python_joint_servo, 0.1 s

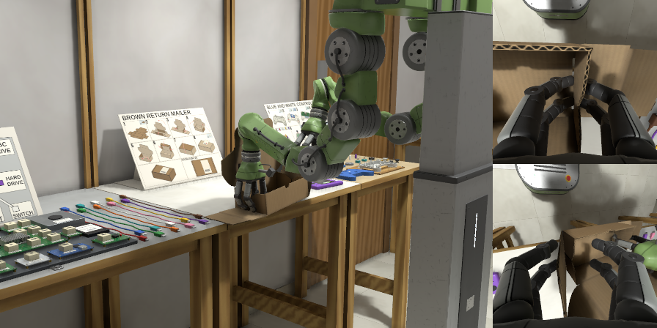R joints -3 -32 78 70 141 150 42, 428 -90 136, 0 36 -93, 1 93 36, 51, tips 18 -33 147, 18 34 147, -18 33 146, -18 -32 147. L joints -10 -2 32 79 126 140 46, 483 127 16, 0 0 -100, 0 100 0, 0, tips 19 6 145, 18 -7 144, -18 -6 143, -18 8 143. Torso joints 713. Base. Camera -755 1527 500, 66 -73 -18, -74 -67 0
right.servo_j([-0.053, -0.551, 1.369, 1.215, 2.464, 2.615, 0.731])
right.gripper.move(0.051)
right.move_thumb(0.018, -0.033, 0.147)
right.move_index(0.018, 0.034, 0.147)
right.move_middle(-0.018, 0.033, 0.146)
right.move_ring(-0.018, -0.032, 0.147)
left.servo_j([-0.171, -0.037, 0.555, 1.382, 2.206, 2.440, 0.802])
left.gripper.move(0.000)
left.move_thumb(0.019, 0.006, 0.145)
left.move_index(0.018, -0.007, 0.144)
left.move_middle(-0.018, -0.006, 0.143)
left.move_ring(-0.018, 0.008, 0.143)
torso.move(0.713)
base.move(0.000, 0.000, 0.000)

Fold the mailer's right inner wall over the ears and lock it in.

right.servo_j([0.096, -0.509, 1.403, 1.099, 2.464, 2.648, 0.557])
right.gripper.move(0.050)
right.move_middle(-0.018, 0.033, 0.147)
right.move_ring(-0.018, -0.029, 0.146)
left.servo_j([-0.171, -0.035, 0.536, 1.381, 2.221, 2.414, 0.819])
left.move_thumb(0.020, -0.006, 0.139)
left.move_index(0.018, 0.004, 0.141)
left.move_middle(-0.018, 0.010, 0.135)
left.move_ring(-0.018, -0.009, 0.136)
